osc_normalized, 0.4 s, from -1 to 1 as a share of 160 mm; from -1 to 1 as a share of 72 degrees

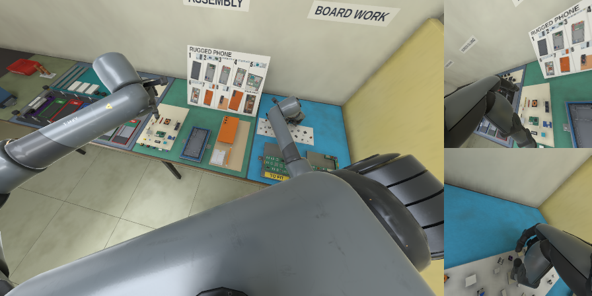R 464 -536 26, 0 1 -100, 15 -99 -1, 4, tips 17 32 108, 25 60 109, 6 44 75, -13 40 67. L 582 78 267, 0 0 -100, -100 0 0, 96, tips 17 13 122, 29 -106 123, 6 -107 125, -18 -107 121. Base. Camera 112 -22 676, 45 -16 -88, -34 -94 0

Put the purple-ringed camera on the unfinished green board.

[0.003, -0.010, -0.004, 0.002, 0.005, -0.003, 0.92, 0.000, 0.000, 0.000, 0.000, 0.000, 0.000, 0.000, 0.000, 0.000, 0.000, 0.000, 0.000, 0.000, 0.000, 0.000, 0.000, 0.000, 0.000, -1.00, 0.000, 0.000, 0.000, 0.000, 0.000, 0.000, 0.000, 0.000, 0.000, 0.000, 0.000, 0.000, 0.000, 0.000, 0.000]
